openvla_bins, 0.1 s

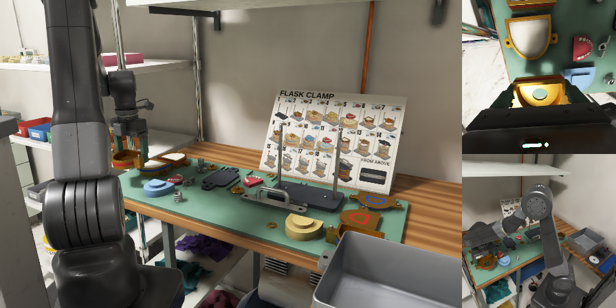R -308 7 1057, 2 94 33, 86 15 -49, 96. Base. Camera 448, -2 -94 -33

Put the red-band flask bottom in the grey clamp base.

141 117 117 128 128 128 199 128 128 128
